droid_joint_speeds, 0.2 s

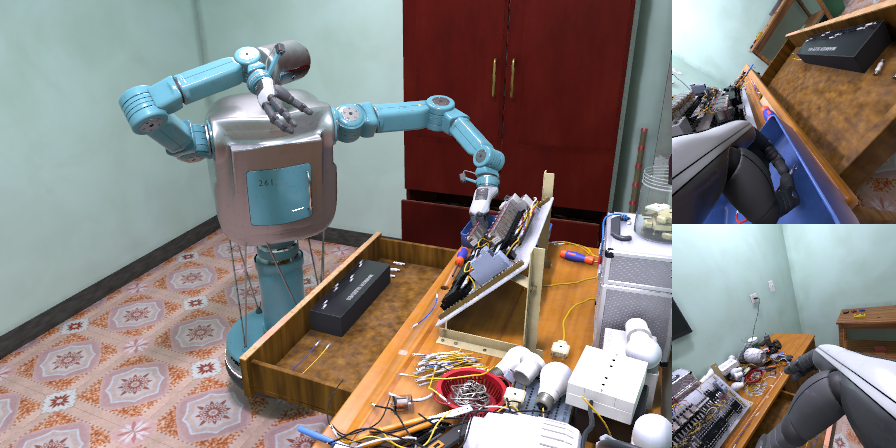R joints 137 25 -72 117 -109 94 -34, 506 4 1166, 42 68 -59, 83 -56 -5, 96, tips 15 -12 123, 21 106 124, 4 106 125. L joints 65 92 -66 92 120 -42 -65, 492 512 763, 12 12 -99, -71 70 0, 0, tips 18 -37 107, 20 -50 106, 6 -44 63. Torso joints 149. Camera 1835 -294 1466, -89 25 -39, 29 96 -6

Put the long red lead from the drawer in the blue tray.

[0.00, 0.00, 0.00, 0.00, 0.00, 0.00, 0.00, 0.00, 0.000, 0.000, 0.000, 0.000, 0.000, 0.000, 0.000, 0.000, 0.000, -0.03, -0.02, -0.02, -0.02, 0.02, 0.04, -0.04, 1.00, 0.000, 0.000, 0.000, 0.000, 0.000, 0.000, 0.000, 0.000, 0.000, 0.000]
